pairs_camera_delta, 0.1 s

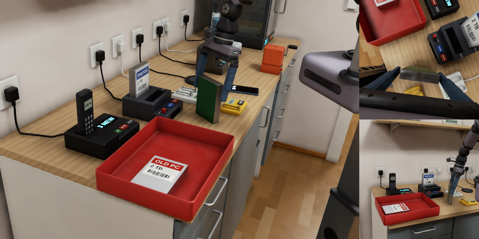R 104 -99 1253, -22 91 34, -59 -40 70, 128. Camera 589, 6 -89 -46

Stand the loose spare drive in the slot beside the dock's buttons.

position x=+0 y=+6 z=+6 rotation rx=+0.0 ry=+0.0 rz=-0.1 grip=-40
